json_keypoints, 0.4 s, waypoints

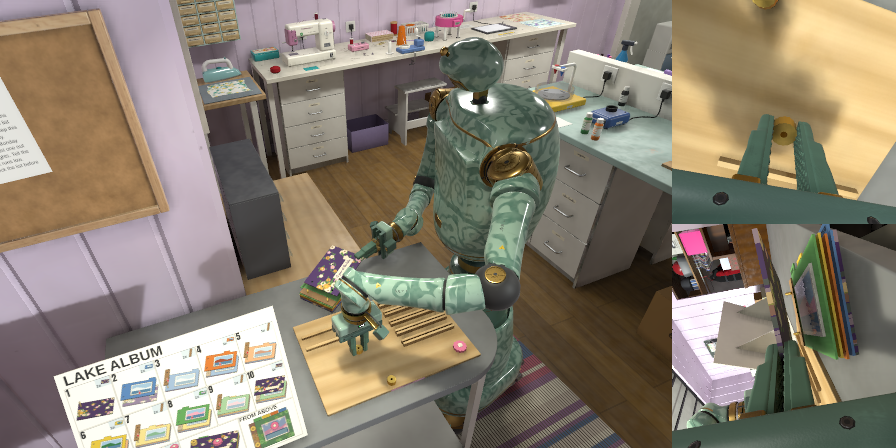R 423 88 70, 86 48 -15, -10 -13 -99, 3. L 480 404 51, 0 -1 -100, 95 30 -1, 19. Base. Camera 566 1094 936, -7 -81 -59, -99 13 -7
{"right": {"points": [319.2, 29.9, 88.8, 423.9, 89.4, 82.0, 421.6, 86.3, 59.0]}, "left": {"points": [480.3, 404.9, 170.6, 498.7, 410.1, 50.5, 461.1, 398.2, 50.7]}, "base": [0.0, 0.0, 0.000]}

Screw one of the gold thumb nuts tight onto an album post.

{"right": {"points": [319.6, 29.6, 88.4, 424.1, 88.9, 80.5, 422.1, 86.3, 60.3]}, "left": {"points": [564.0, 268.7, 193.6, 570.9, 274.3, 73.5, 556.1, 260.9, 73.7]}, "base": [0.1, -0.1, 0.001]}
